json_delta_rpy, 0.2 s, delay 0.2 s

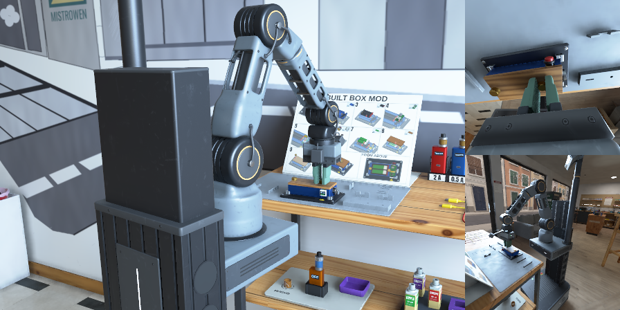R 423 -25 909, 0 0 -100, 19 -98 0, 14. Base. Camera -756 -711 1281, 74 64 -21, 65 -76 -3

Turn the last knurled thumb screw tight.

{"arm": {"rotation": {"roll": 0.0, "pitch": 0.0, "yaw": 10.5}, "grip": 0.31}}
